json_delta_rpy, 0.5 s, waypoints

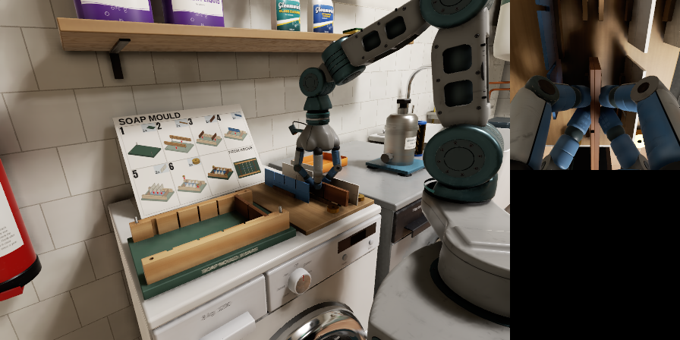R 458 -81 62, 0 0 -100, -75 -66 0, 12, tips 0 -16 156, 16 0 156, 0 15 157, -16 0 156. Base. Camera 7 466 327, 76 -57 -30, -61 -79 -7

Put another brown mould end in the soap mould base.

{"arm": {"position": {"x": 0.6, "y": 23.2, "z": 62.8}, "rotation": {"roll": 0.1, "pitch": -0.3, "yaw": 9.2}, "grip": 0.00, "thumb": {"thumb_x": 0.0, "thumb_y": 23.6, "thumb_z": -14.9}, "index": {"index_x": -34.5, "index_y": 0.0, "index_z": -26.2}, "middle": {"middle_x": 0.0, "middle_y": -35.8, "middle_z": -27.0}, "ring": {"ring_x": 36.7, "ring_y": 0.0, "ring_z": -27.2}}}
